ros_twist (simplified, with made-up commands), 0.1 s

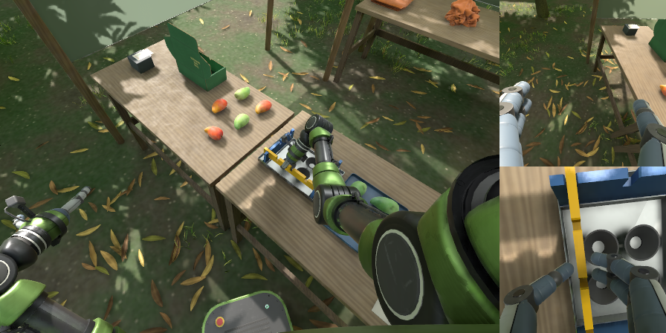R 613 -337 96, 23 6 -97, 49 -87 6, 21, tips 0 -20 145, 12 19 146, -12 18 146. L 472 384 395, 77 28 -57, 34 -94 0, 126, tips 0 75 145, 12 -74 147, -12 -74 147. Base. Head -16 57. Camera 102 -19 958, 52 -15 -84, -27 -96 0

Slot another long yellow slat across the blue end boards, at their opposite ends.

right_twist: {linear: {x: -0.084, y: -0.149, z: 0.044}, angular: {x: 0.02, y: 0.05, z: -0.58}}
right_gripper: {position: 0.024}
right_thumb: {thumb_x: 0.000, thumb_y: 0.000, thumb_z: 0.000}
right_index: {index_x: 0.000, index_y: 0.000, index_z: 0.000}
right_middle: {middle_x: 0.000, middle_y: 0.000, middle_z: 0.000}
left_twist: {linear: {x: 0.000, y: 0.000, z: 0.000}, angular: {x: 0.00, y: 0.00, z: 0.00}}
left_gripper: {position: 0.126}
left_thumb: {thumb_x: 0.000, thumb_y: 0.000, thumb_z: 0.000}
left_index: {index_x: 0.000, index_y: 0.000, index_z: 0.000}
left_middle: {middle_x: 0.000, middle_y: 0.000, middle_z: 0.000}
cmd_vel: {linear: {x: 0.000, y: 0.000}, angular: {z: 0.00}}
head: {pan: 0.00, tilt: 0.00}
